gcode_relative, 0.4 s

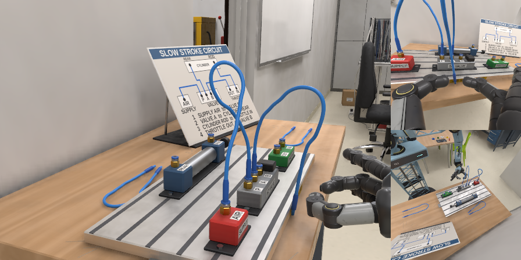R 485 430 54, 84 -53 -13, -52 -85 8, 27, tips 0 -26 158, 30 124 157, 0 24 160, -30 125 157. Base. Camera 604 1073 319, 13 -96 -24, -99 -14 0

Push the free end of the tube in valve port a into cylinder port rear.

G91 G1 X4.9 Y-2.1 Z-0.3 A0.0 B0.0 C0.0 S20.5
M100 (thumb) 0.0 3.7 -0.6
M100 (middle) 0.0 -4.1 -0.3
